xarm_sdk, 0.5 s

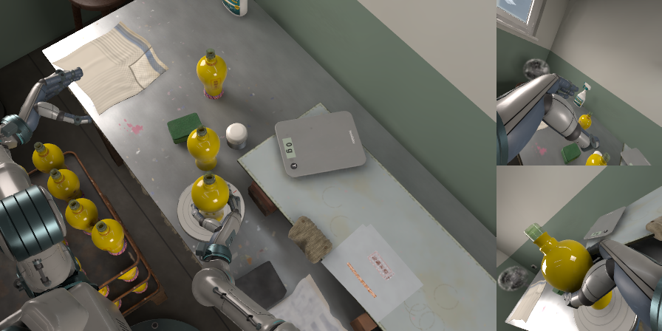R 438 196 185, 4 97 -25, 100 -6 -5, 70, tips 14 8 123, 20 99 120, 4 88 123, -12 87 120, -29 103 97. L 313 486 393, 90 -31 -32, -38 -91 -18, 93, tips 15 10 122, 21 -103 119, 4 -105 123, -13 -106 119, -28 -102 98. Camera 243 -202 1304, 26 34 -90, 80 -59 1
right.set_servo_cartesian([437.5, 195.5, 184.8, -167.9, -74.9, 74.9])
right.set_gripper_position(641)
right.move_thumb(14.2, 8.4, 122.6)
right.move_index(20.1, 99.5, 120.3)
right.move_middle(3.7, 87.6, 122.8)
right.move_ring(-12.4, 87.1, 119.6)
right.move_little(-28.7, 102.8, 97.1)
left.set_servo_cartesian([313.3, 486.4, 392.6, -151.0, -68.8, -49.9])
left.set_gripper_position(850)
left.move_thumb(15.0, 9.7, 122.0)
left.move_index(21.3, -103.4, 119.1)
left.move_middle(4.0, -104.9, 122.9)
left.move_ring(-12.6, -105.6, 119.4)
left.move_little(-28.3, -101.5, 98.4)

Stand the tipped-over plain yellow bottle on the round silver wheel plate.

right.set_servo_cartesian([436.9, 208.1, 162.8, -178.0, -77.4, 87.3])
right.set_gripper_position(499)
right.move_thumb(18.4, 43.3, 114.5)
right.move_index(20.0, 83.5, 123.4)
right.move_middle(4.1, 74.3, 121.4)
right.move_ring(-12.4, 86.4, 119.6)
right.move_little(-28.7, 102.8, 97.0)
left.set_servo_cartesian([312.9, 486.2, 392.7, -150.9, -68.8, -49.9])
